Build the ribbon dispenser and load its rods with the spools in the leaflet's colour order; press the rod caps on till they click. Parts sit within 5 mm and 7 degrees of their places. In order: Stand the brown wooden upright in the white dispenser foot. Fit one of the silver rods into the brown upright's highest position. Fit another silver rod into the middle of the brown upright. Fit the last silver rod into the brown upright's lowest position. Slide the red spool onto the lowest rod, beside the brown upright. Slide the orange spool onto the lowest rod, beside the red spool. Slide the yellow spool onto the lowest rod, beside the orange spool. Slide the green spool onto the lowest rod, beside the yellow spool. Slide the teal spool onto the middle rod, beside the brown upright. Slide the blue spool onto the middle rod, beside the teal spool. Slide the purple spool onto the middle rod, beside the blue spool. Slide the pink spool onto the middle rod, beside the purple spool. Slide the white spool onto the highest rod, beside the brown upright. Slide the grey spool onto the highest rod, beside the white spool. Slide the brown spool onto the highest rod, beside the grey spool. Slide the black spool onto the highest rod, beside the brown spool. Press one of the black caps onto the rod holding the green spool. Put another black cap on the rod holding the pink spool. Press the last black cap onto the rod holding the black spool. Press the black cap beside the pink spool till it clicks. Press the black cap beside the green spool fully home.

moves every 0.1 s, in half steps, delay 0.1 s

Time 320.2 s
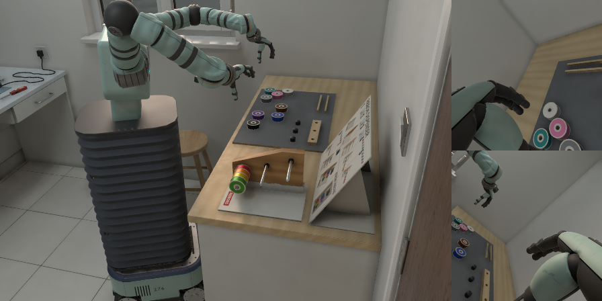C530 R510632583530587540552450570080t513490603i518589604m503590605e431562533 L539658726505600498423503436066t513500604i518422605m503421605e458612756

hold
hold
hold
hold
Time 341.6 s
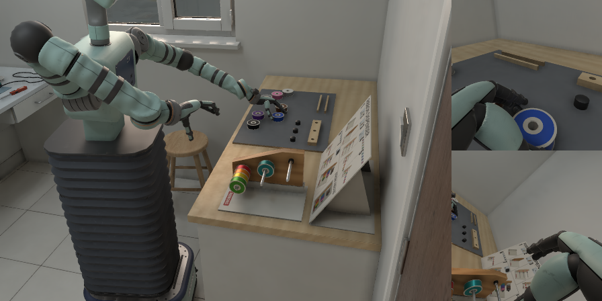C530 R479632516539587532567450555080t513490603i518589604m503590605e391562487 L550710686546572448425500434065t513496605i518414605m503423606e447650712

Lt500496500m500505500
Lt500496500m500505500
Lt500501500m500500499
Lt500495500i500504501m500501499
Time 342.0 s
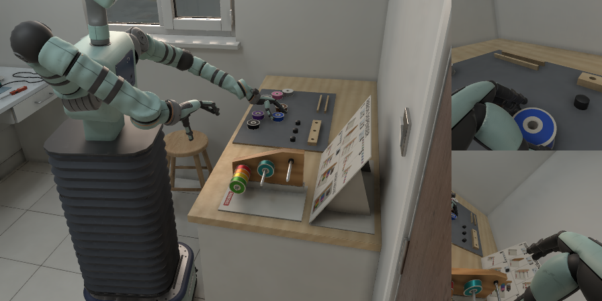C530 R479632516539587532567450555080t513490603i518589604m503590605e391562487 L550710686546572448425500434059t513492605i518413605m503428606e447650712

L498492500t500490499i500507502m500503499
L498470498t501486499i500509502m500505500
L496446494502500500500t500489499m500506500
L493430482510504504500t500489499i500505501m500509499e507450522
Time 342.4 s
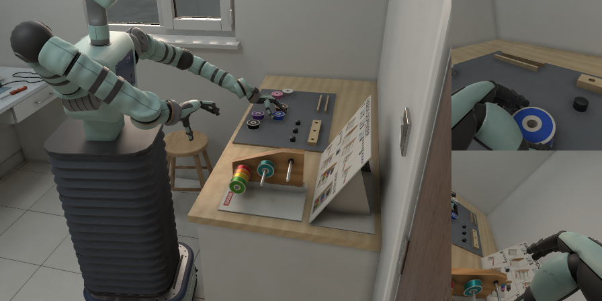C530 R479632516539587532567450555080t513490603i518589604m503590605e391562487 L550708686546572448425500433053t513489604i518419607m503427605e446649713

L487422468518508507500m501511499e515438521
L482418453524510511500i500502500
L480416445530512513500i500502500
L478416441532514515500
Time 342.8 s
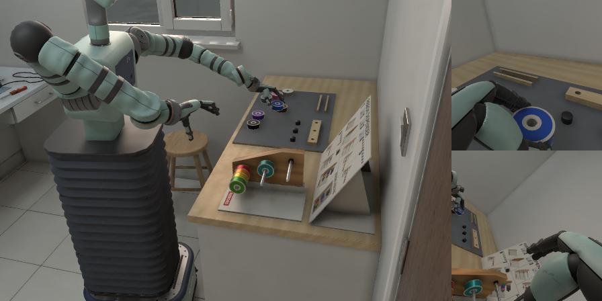C530 R479632516539587532567450555080t513490603i518589604m503590605e391562487 L547692680541580456423504437050t514488605i518424607m503427606e448637718

L478416441532516515500
L480416439532516515500
L480416441532514515500
L478416441532514515500e543452469
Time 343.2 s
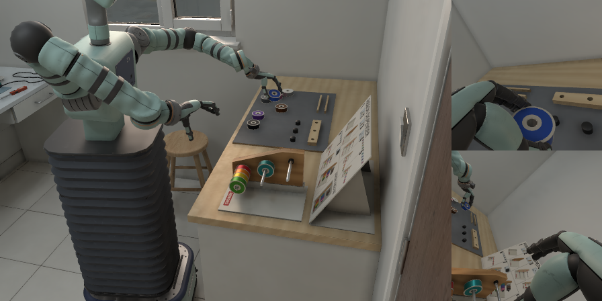C530 R479632516539587532567450555080t513490603i518589604m503590605e391562487 L542675667528592473416510447050t514488605i518424607m504427606e455627716

L478414439532514515500
L478414439532514515500t498489498
L480418439530514515500
L482428447526512511500
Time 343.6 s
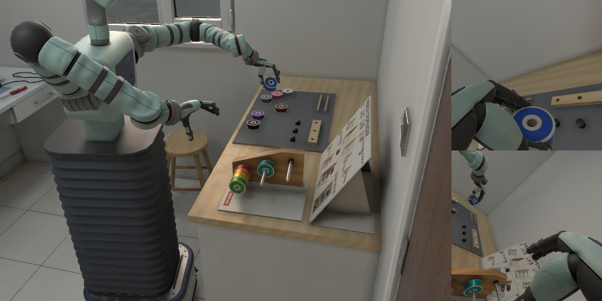C530 R479632516539587532567450555080t513490603i518589604m503590605e391562487 L538658655516599493410512459050t514488605i518424607m504427606e464617709

L485442459522510509500
L491466480
hold
L498496500
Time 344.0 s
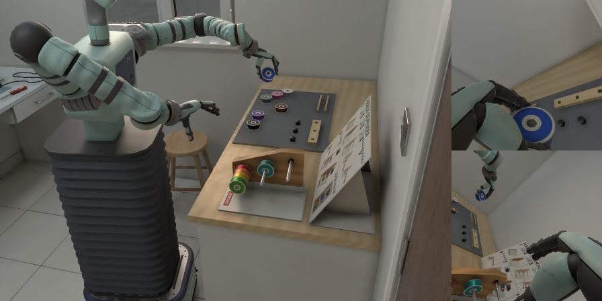C530 R479632516539587532567450554080t513490603i518589604m503590605e391562487 L535646647509599507406511467050t513488604i518424607m504427606e470610701

hold
B500499499
B503494491
B508483476
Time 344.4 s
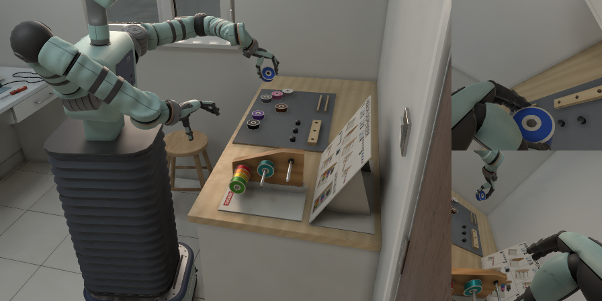C530 R479632516539587532567450554080t513490603i518589604m503590605e390562487 L535646646509599507406511467050t513488604i518424607m504427606e471610700

L500498494502500500500 B513471459
B517461446
B519455438
B519453436
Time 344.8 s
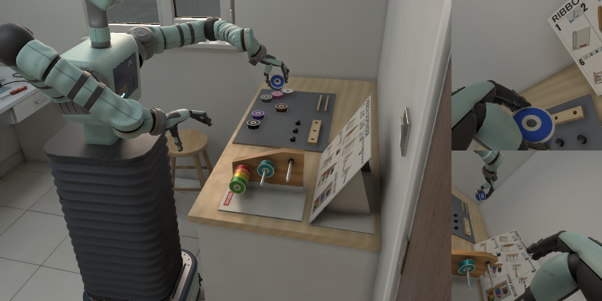C530 R474632500542587527572450548080t513490603i518589604m503590605e381562475 L541646625510599506404511476050t513488604i518424607m504427606e485610677

B518456439
L490492512 B516462447
B512471459
Lt500489499m500511498 B508483475
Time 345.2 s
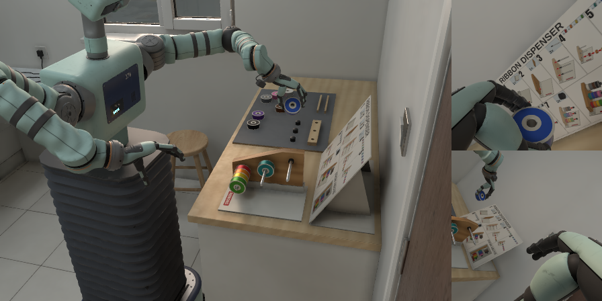C530 R457633459547586519580450532080t513490603i518589604m503590605e363562459 L548646567511599505401511496050t513488604i518424607m504427606e502609639

hold
hold
hold
hold
